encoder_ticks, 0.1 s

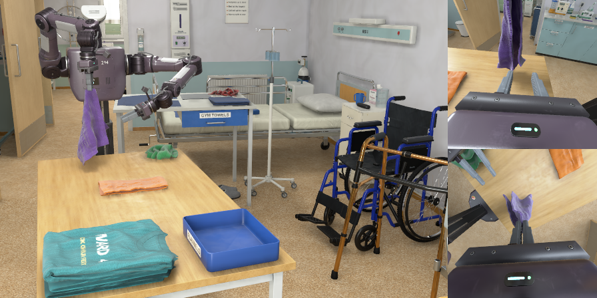R joints 144 3 -139 76 -64 62 -92, 546 -81 1212, 0 0 -100, 90 -43 0, 3. L joints 93 60 -110 104 -16 41 -115, 496 65 1053, 0 -93 -38, -100 0 0, 39. Torso joints 760. Base. Camera 2743 -273 1530, -90 33 -27, 35 94 0
3691,2080,469,2910,1318,2757,1004,3,3103,2731,797,3228,1872,2514,737,39,760,0,0,2048

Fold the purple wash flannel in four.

3692,2080,469,2910,1319,2757,1003,0,3103,2731,797,3228,1871,2514,737,39,760,0,0,2048
